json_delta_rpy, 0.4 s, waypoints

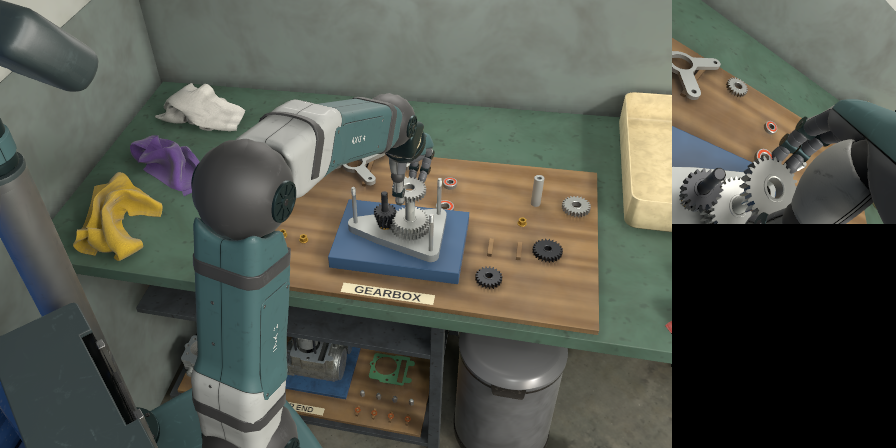R 514 269 156, -2 3 -100, 90 44 0, 51, tips 15 12 124, 24 78 125, 7 78 125. Base. Camera -69 -478 930, 37 64 -67, 83 -55 -7

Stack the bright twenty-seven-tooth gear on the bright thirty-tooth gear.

{"arm": {"position": {"x": 1.5, "y": 0.9, "z": -11.7}, "rotation": {"roll": -0.1, "pitch": -0.1, "yaw": 0.0}, "grip": 0.38, "thumb": {"thumb_x": 0.9, "thumb_y": 12.7, "thumb_z": -1.1}, "index": {"index_x": -0.9, "index_y": -7.2, "index_z": -1.0}, "middle": {"middle_x": 0.0, "middle_y": -5.0, "middle_z": -0.9}}, "base": {"forward": 0.1, "left": 0.0, "turn_left": 0.0}}
